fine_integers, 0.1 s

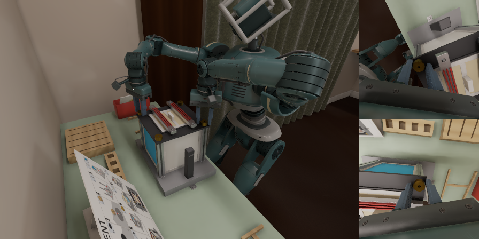R 495 -107 202, 1 -1 -100, 32 -95 1, 33. L 307 83 202, 0 -1 -100, 80 -60 1, 33. Base. Camera 697 615 626, -40 -74 -54, -88 47 0
49495,-10737,20221,30919,5002,75,3254,30677,8310,20199,28011,14053,23,3254,0,0,0

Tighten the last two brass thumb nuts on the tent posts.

49580,-10684,20221,31056,4055,70,1954,30670,8324,20193,28484,13067,18,1954,-17,-5,1
